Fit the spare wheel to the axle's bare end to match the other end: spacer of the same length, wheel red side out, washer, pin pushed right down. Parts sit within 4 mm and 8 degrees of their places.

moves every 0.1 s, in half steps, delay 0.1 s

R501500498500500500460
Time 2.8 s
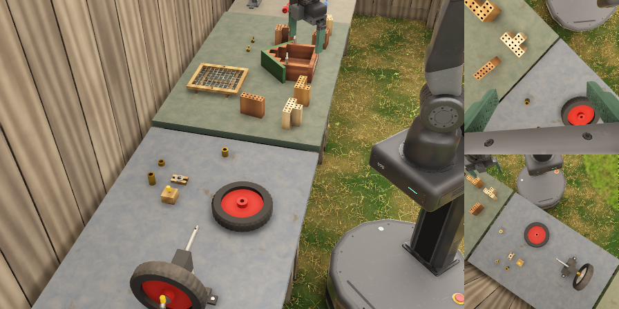C541 R545677573500600500552500415110e627597535

R497504497500504500460
R489512496500508500460
R473526494500516500500
R459540491500526500460
R451548489500534500470
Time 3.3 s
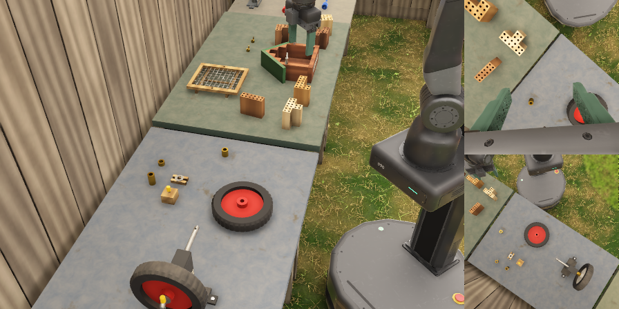C541 R541681573500600500544500410069e623597535

R447552488500536500500
R447556488500536500500
R447556490499536502500
R449556490501536503500
R449556488502536501500
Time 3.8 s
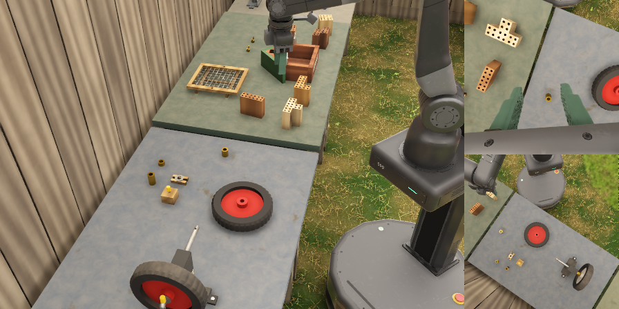C541 R526697570500600500511500401046e607601538

R449556488500536500500
R449558488499536502500
R453558490499536502500
R453558490500536500500
R451558489500536500500
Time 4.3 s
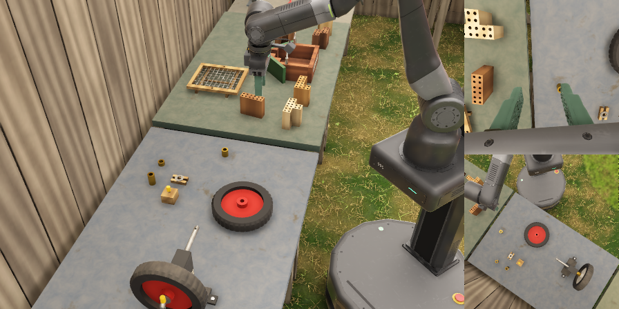C541 R512713567501600500476500403046e589608539

R453558490501534503500
R455558490501534503500
R455558490499536502500
R455562490500536500500
R457562491500536500500
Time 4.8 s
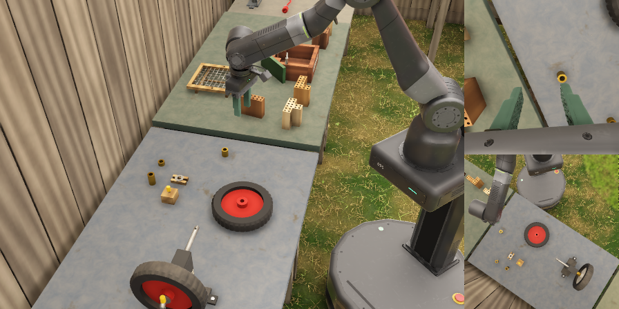C541 R497732564501600500441501419046e569621540

R459562491499536502500
R461562492499536502500
R466564494499534502500
R473564494502534501500
R480552496502528501500
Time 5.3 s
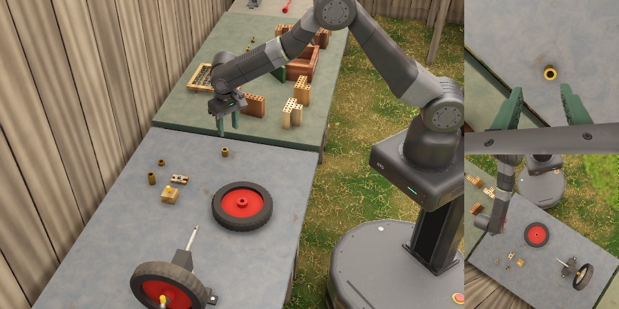C541 R487748563501600500419500441046e557632540

R489536496499518502500
R496518499499510502500
hold
hold
hold
R503498499
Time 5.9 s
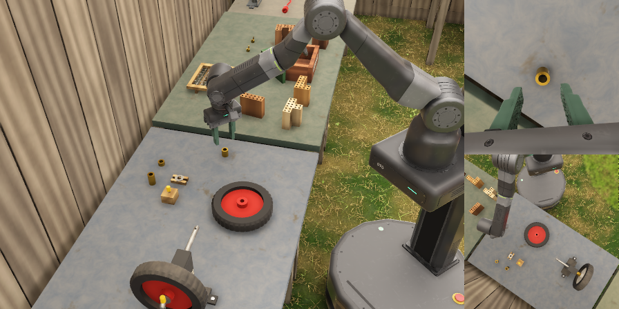C541 R484756562500600500413500451046e552638539

hold
R505496497
hold
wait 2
R501506498
R501516498
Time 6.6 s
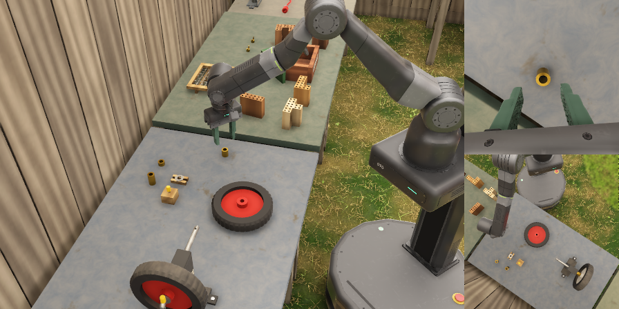C541 R484756562500600500413500451046e552638539

R501528496
R504536495
R504538495
R503532497
R501520498
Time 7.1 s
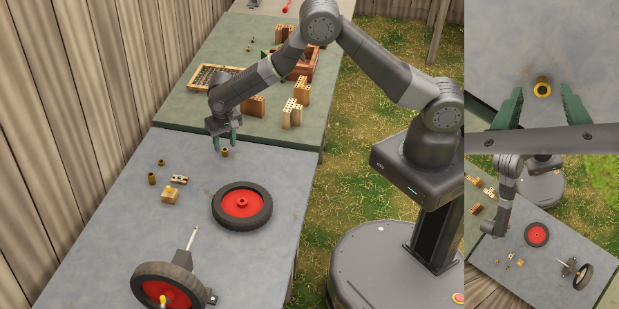C541 R484765561500600500413500451046e548643539

R502510501
R502502501
hold
R503498499
hold
R503498499500500500460
R502498501500500500460
R502498501500500500460
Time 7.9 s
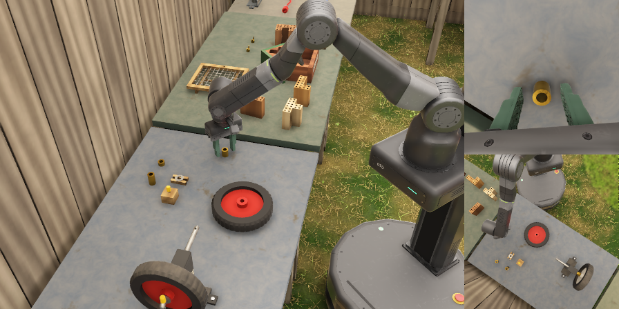C541 R484767561500600500413500451046e547644539

hold
R503498499500500500460
R503498499500500500479
R503496499
R502490494497502501500
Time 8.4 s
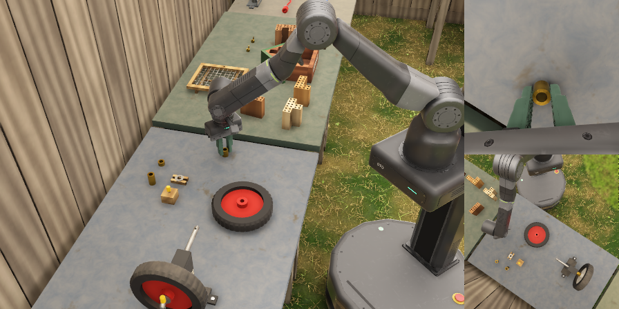C541 R484767561501600500413501451021e547644539

R501480490492502500500
R501468477484506499500
R501460463476510497500
R500460446470512497500
R497464436468512496500
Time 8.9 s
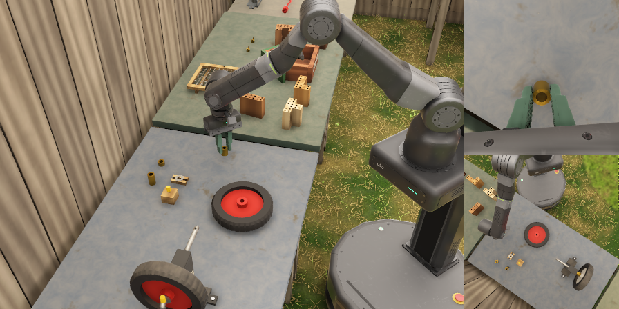C541 R484760554502599486410495457021e549641540

R496468432466512496500
R495472427466512496500
R495476427465514498500
R496478425465514498500
R495480427466514496500
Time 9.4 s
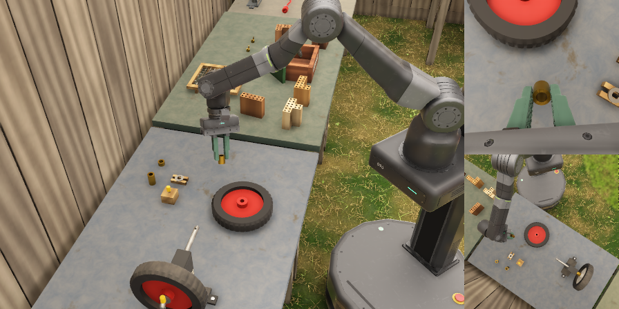C541 R482753535501589455405487471021e550640540

R494482427466512496500
R494482427465512498500
R494482427465514498500
R494482427466514496500
R494484427466512496500
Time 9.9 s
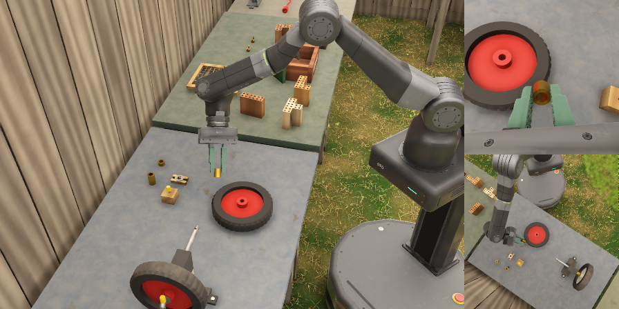C541 R479748514497570429402484488021e549642540

R494486427466512496500
R494486427466514496500
R493484429465514498500
R492484431465514498500
R492486431466514496500
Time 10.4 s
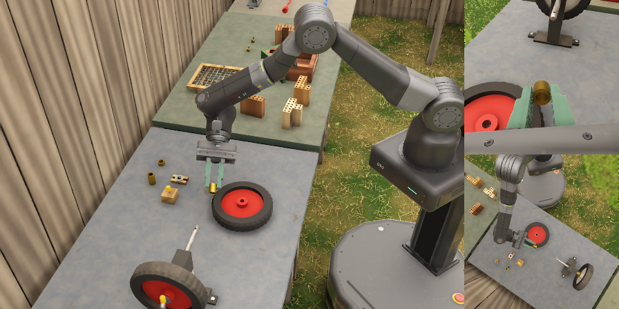C541 R476744492488542410401487507021e545647537

R490486430466512496500
R490486432465512498500
R489486434465514498500
R491488436468514496500
R491490441470512497500
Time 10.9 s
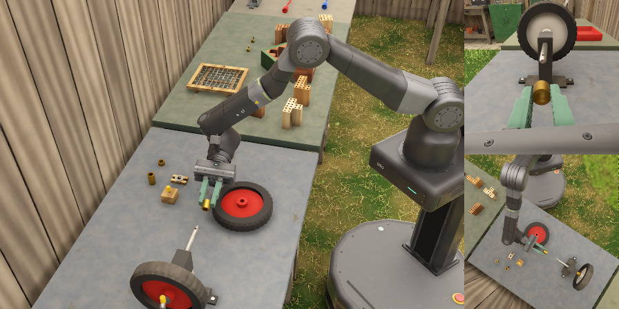C541 R473740474477512403403496523021e541655531

R492492458478508497500
R496494474485506500500
R500496487
R501498496498500499500
hold
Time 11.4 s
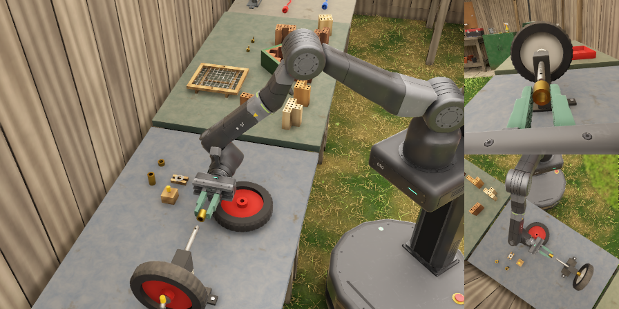C541 R471739467472500404404500528021e539659528

hold
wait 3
R502496492
R501496484
R497498476499502502500
R496498472
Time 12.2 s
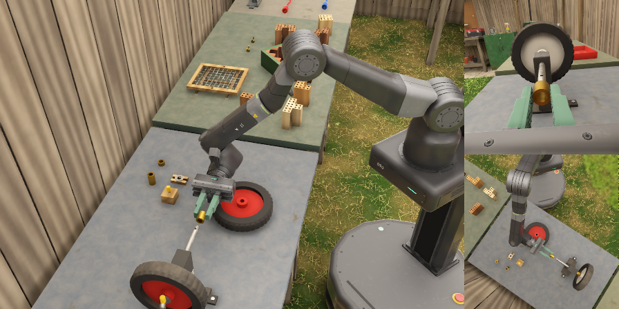C541 R471739464472500404404500528021e539660527

R495498469
R492498466
R489498455
R488498446
R487498441
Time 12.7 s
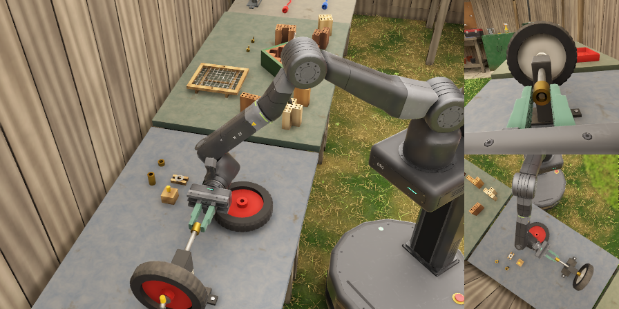C541 R467739452472500404404500528021e538662520

R487496441
R487498448
R490498457
R494498471
R498496485
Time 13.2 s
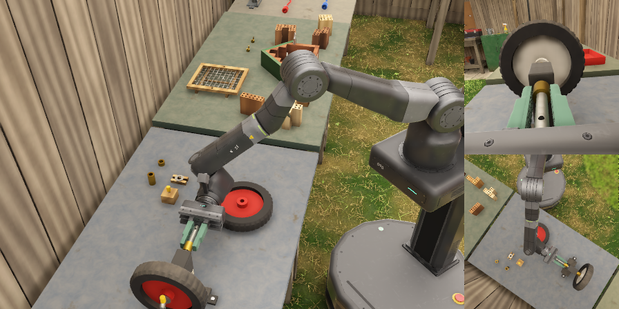C541 R464739440472500404404500528021e538665513

hold
hold
R503498499500500500535
hold
hold
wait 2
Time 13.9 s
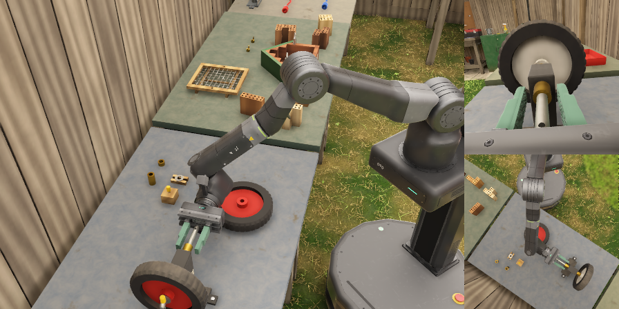C541 R463739439472500404404500528048e538666512

hold
hold
R506498508503500499500
R509500518509500499500
R514500529518500497500
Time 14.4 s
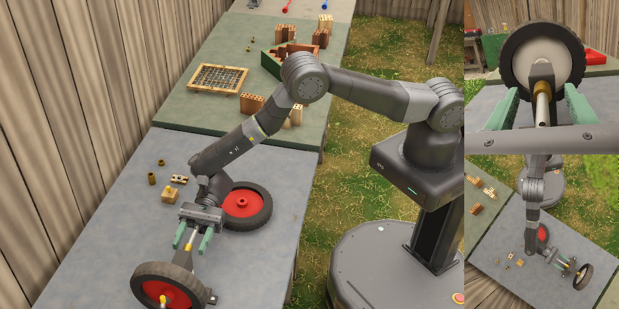C541 R464739440472502404404500528056e539664513

R519504539525500493500
R522504544530500491500
R526504546533500489500
R528504544535500490500
R528504544537500490500
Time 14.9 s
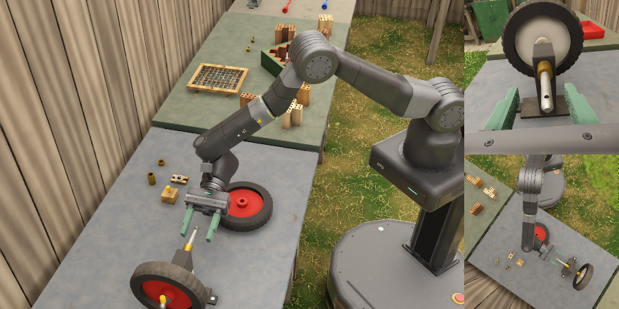C541 R468741450473525407404500528056e544652516

R530504545537500490500
R529504547535500490500
R529504547535500490500
R529504547535500490500
R531504547537500489500
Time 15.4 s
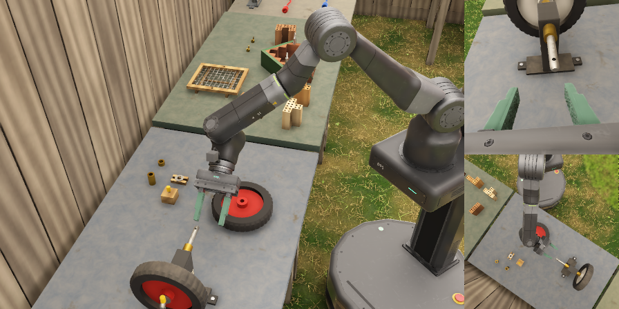C541 R476742464477557421404500528056e553638516

R533506548537500489500
R534506546535500490500
R531506547535500490500
R531506549537500490500
R533506548537500490500
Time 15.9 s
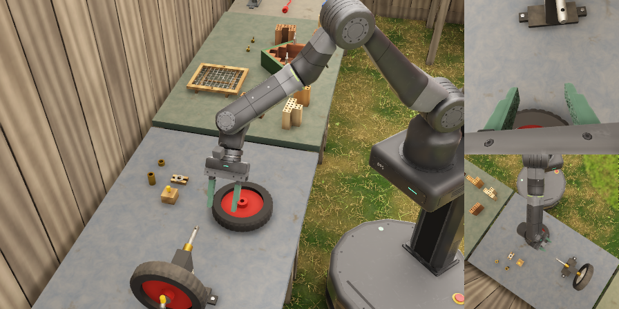C541 R485744479484583447404500528056e562629513

R535508549535500488500
R535510549535500488500
R533514548537500490500
R531516547537500490500
R529522542533500489500
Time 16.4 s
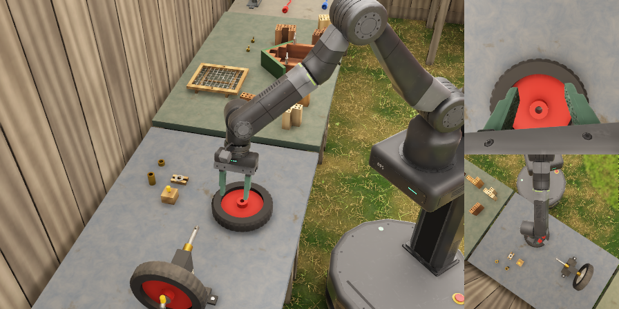C541 R493747493493597478404500528056e566626510

R523526534530500491500
R516522524525500493500
R511516512516500497500
R506506506507500498500
R503500503
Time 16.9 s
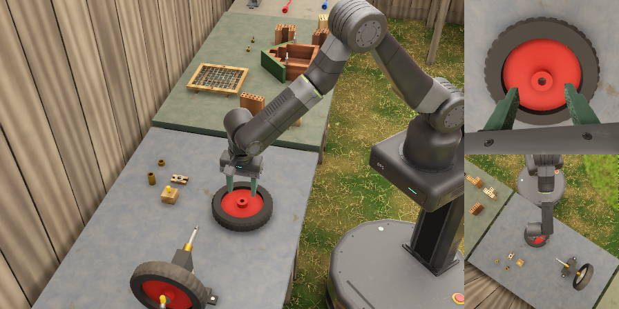C541 R498753499500600500404500528056e564629506

hold
hold
R501506498
R501516498
R501526496
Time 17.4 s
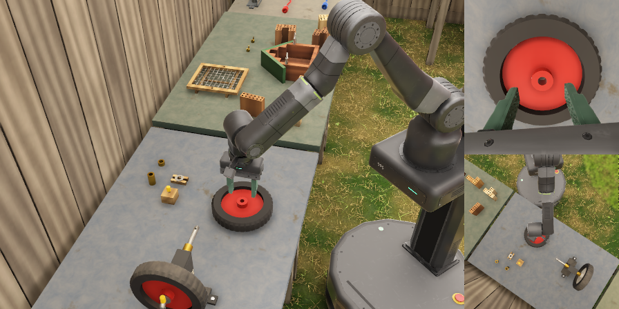C541 R498755499500600500404500528056e563630506

R499534496
R499534497
R502528501
R502518501
R502510501
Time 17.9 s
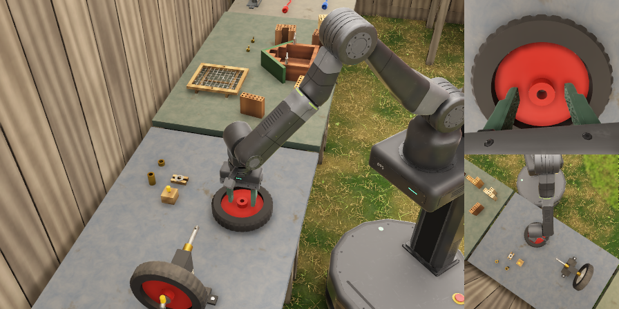C541 R497763499500600500404500528056e559635504

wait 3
R503498499500500500460
R503498499500500500460
R502498501500500500460
hold
R502500501500500500460
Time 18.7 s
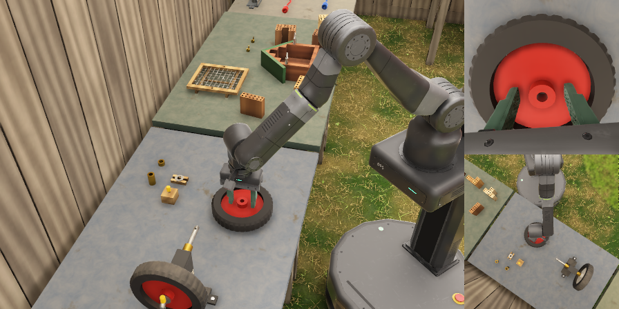C541 R497763499500600500404500528043e559635504

R502500501500500500467
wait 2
R503496499499500502500
R501492498495500503500
R498482493488500505500
R494470492479500506500
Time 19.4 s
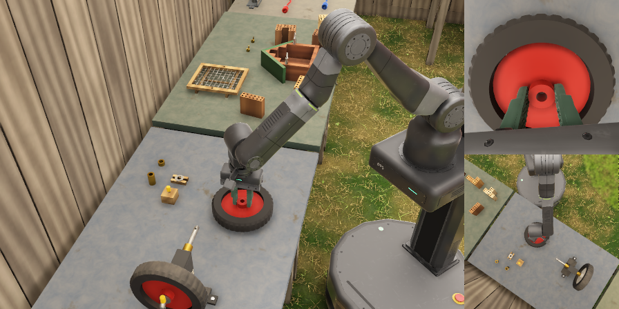C541 R497763498499600497404500528031e560634505

R492466487472500508500
R488466484468500509500
R485468481465500510500
R482468478465500510500
R481472475465500510500
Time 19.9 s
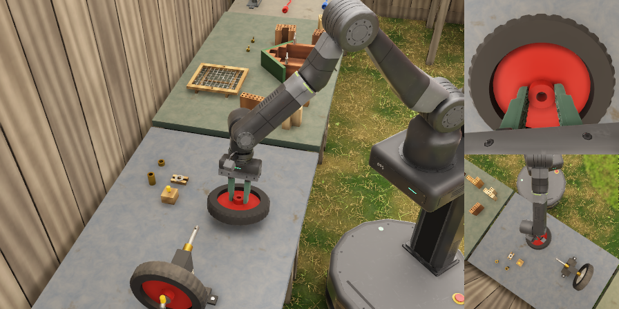C541 R494755494491595469404500528031e561629513

R479476474465500510500
R479476474465500512500
R479478474465500512500
R479480474463500510500
R477480472463500510500
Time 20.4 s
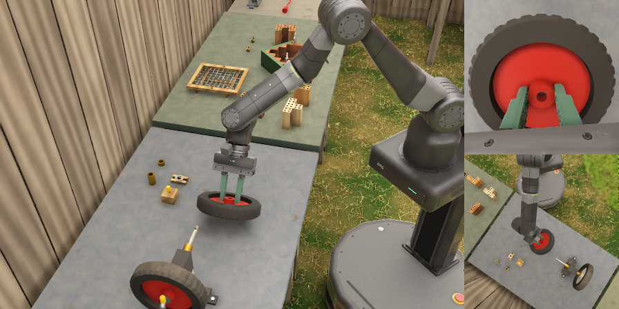C541 R487749487482578440404500528031e558632521

R477480472465500510500
R479480473465500510500
R479480473463498510500
R479482473463498510500
R479484473465500512500
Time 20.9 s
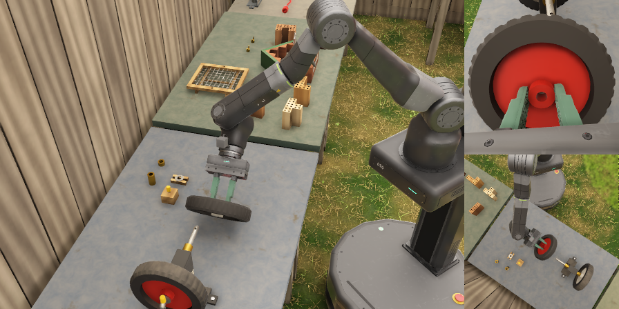C541 R480745479476552418404500528031e551639527

R479484473465500512500
R481484473463500510500
R482484471463500510500
R484484472465500510500
R487486475467500511500
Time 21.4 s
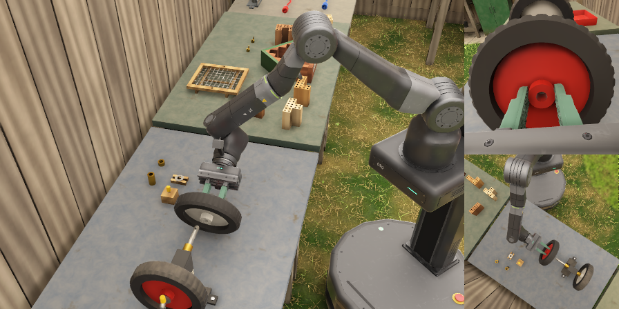C541 R475741472473523407404500528031e544649529

R490488478472500508500
R494492486479500506500
R499494491488500505500
hold
hold
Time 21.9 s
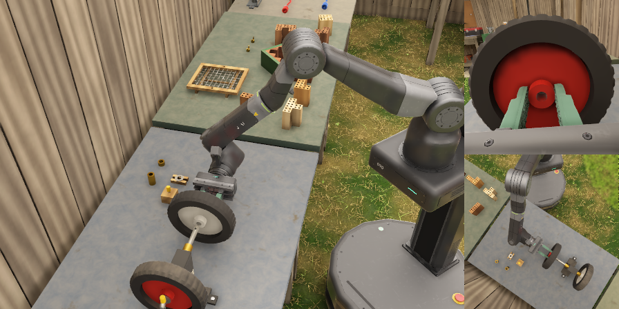C541 R471739467472500404404500528031e539659529

hold
R503496497497500501500
R500496492496500501500
R498496485
R498496480497500501500
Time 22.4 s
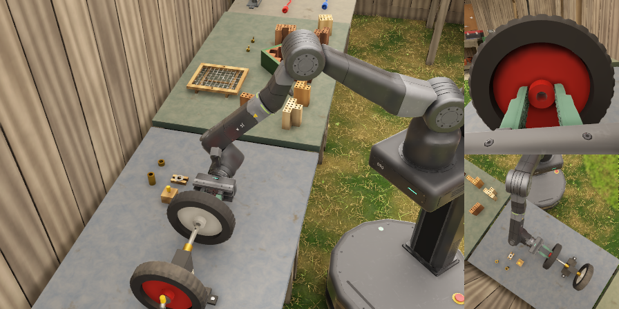C541 R471739466472499404404500528031e539660528

R498496479497500501500
R496498478
R496498474
R494498471
R495496469
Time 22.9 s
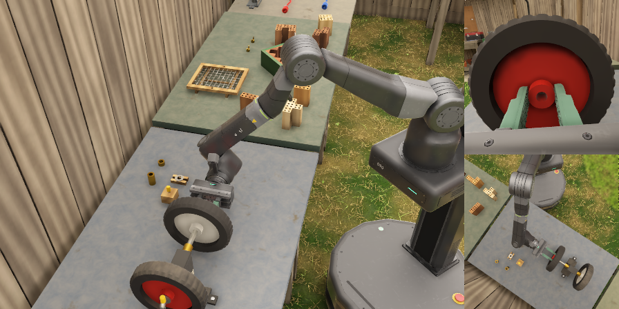C541 R469739459472498404404500528031e538662524

R493496469
R492496470
R494496471
R496496474
R496496478
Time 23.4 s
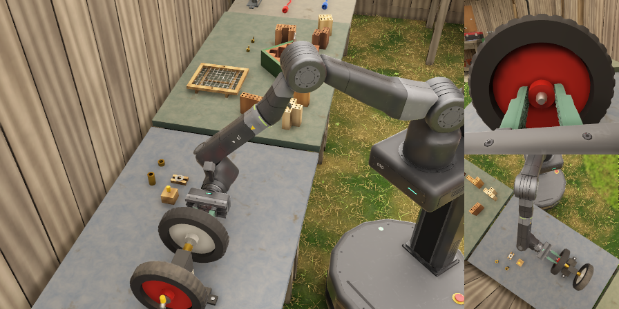C541 R467739452472498404404500528031e538663520

R498496485
R501498490
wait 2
R501498496500500500510
R501498496500500500509
hold
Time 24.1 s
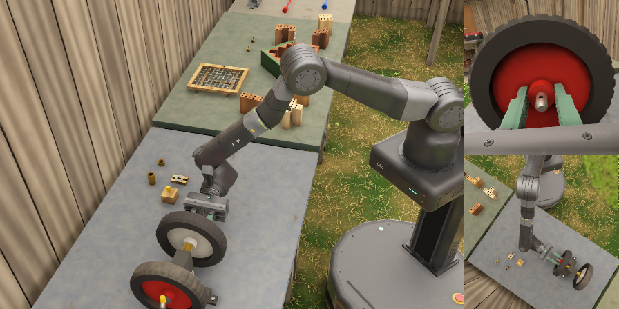C541 R466739449472498404404500528031e538664518

hold
hold
hold
R504498508
R507498517502500501500
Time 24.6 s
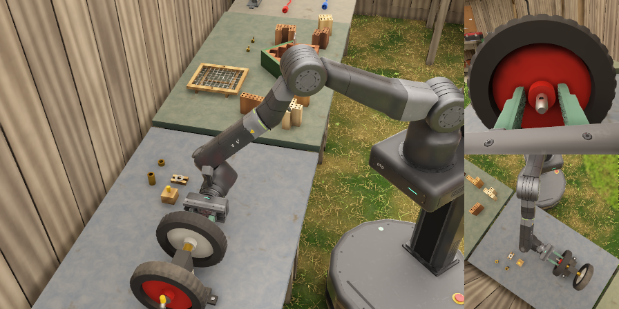C541 R466739449472498404404500528040e538664517

R508500530509500499500
R509502545516500495500
R507504557523500493500
R501506563530500491500
R494508565537500490500
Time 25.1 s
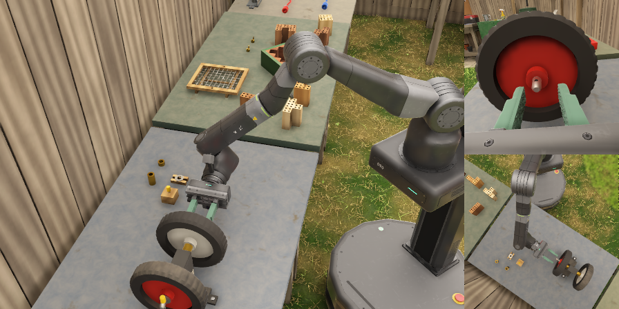C541 R467740460472513405404500528040e540658523

R490508566537500490500
R490508566537500490500
R488508565537500489500
R485508567537500489500
R485510567537500490500
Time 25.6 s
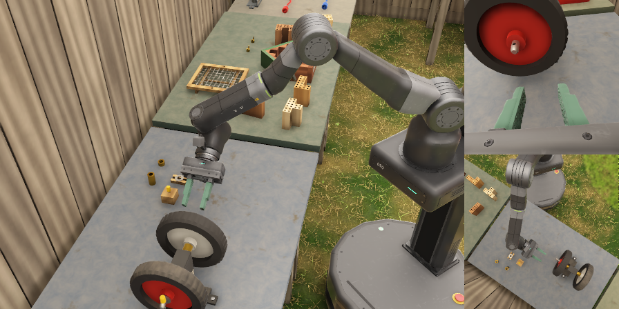C541 R463743481476550417404500528040e545647527

R484508566537500490500
R484508566539500489500
R484510566539500489500
R484512564537500490500
R484514566537500490500
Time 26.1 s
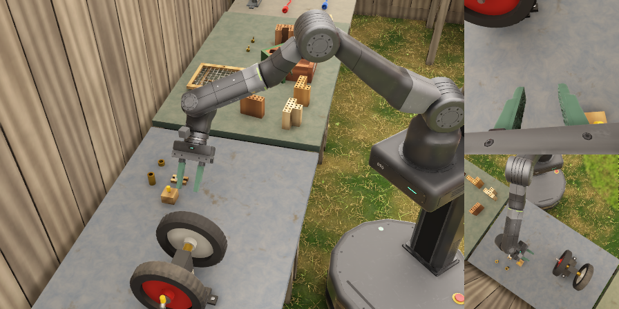C541 R458747500482578440404500528040e546647527

R484514566537500489500
R484514566537500489500
R482516566537498490500
R482520566537498490500
R484524564537500489500
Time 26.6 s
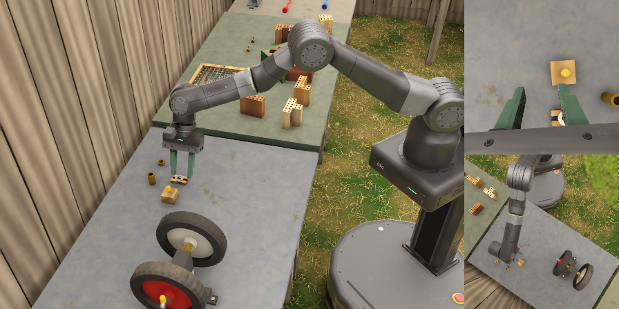C541 R453750517490594467404500527040e542652527

R486528558537500489500
R488534551535500490500
R493534537530500492500
R497526522520500496500
R499514510511500497500
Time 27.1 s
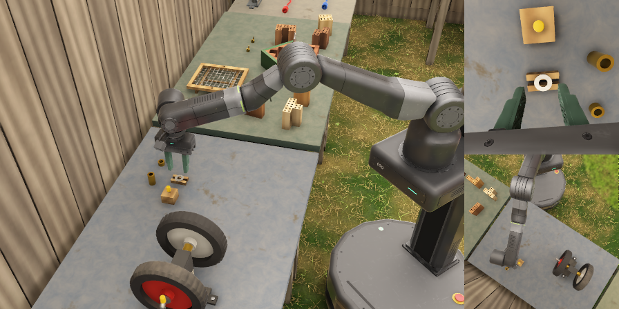C541 R449759531499600497404500528040e536666524

hold
hold
R504498499
hold
hold
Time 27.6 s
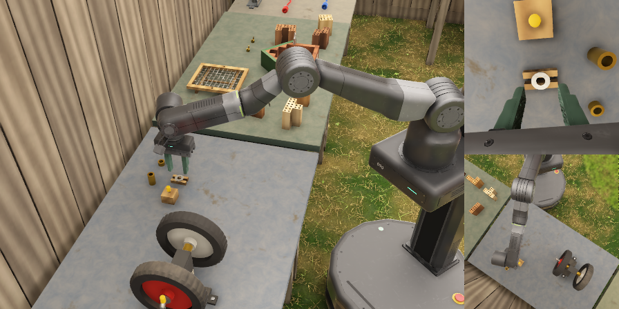C541 R449760532500600500404500528040e535669523

R503504499
R501512496
R502520494
R504524495
R503524497
R503518497
